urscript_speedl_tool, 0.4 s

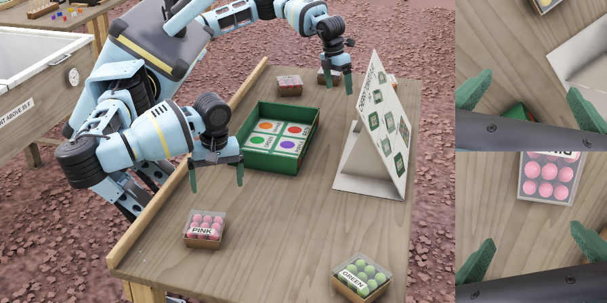R -54 727 1007, 0 100 1, -98 0 -19, 105. L 354 724 1543, 19 97 -13, 40 -19 -90, 105. Base. Camera 1636, -2 53 85, 100 4 0

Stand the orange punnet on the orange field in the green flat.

speedl(in_tool([0.127, 0.082, 0.051, 0.00, 0.01, 0.72]), a=5) # right
rq_move(12) # right
speedl(in_tool([0.210, -0.105, 0.013, -0.01, 0.37, 0.50]), a=5) # left
rq_move(12) # left
set_base([0.000, 0.000, 0.000])
